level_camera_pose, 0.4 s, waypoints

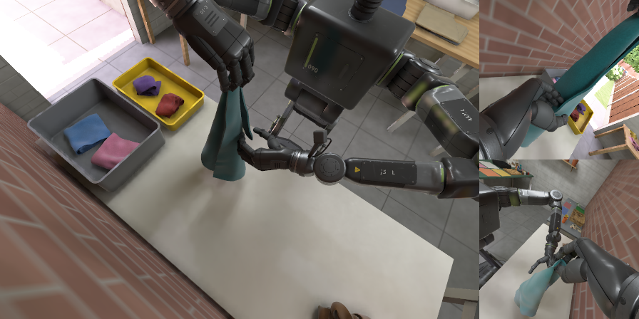R 16 320 326, 19 98 11, 82 -10 -57, 0, tips 16 50 120, 28 54 125, 4 55 124, -12 50 121, -28 52 109. L 66 536 328, -42 31 85, 88 -9 46, 26, tips 15 -26 125, 21 -67 126, 4 -67 125, -12 -68 122, -28 -70 109. Base. Camera 892, 6 90 42, 100 -7 0
R504580331519598511582490443000t500500500i500500500m500500500r500500500l500500500 L517634332458531585588491546026t500500500i500500500m500500500r500500500l500500500 B500500500

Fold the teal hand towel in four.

Rt504521487i492484492m500492496l500501500 L517634332458531585588492546013t501490498i500507499m500503500r500507500l500507500
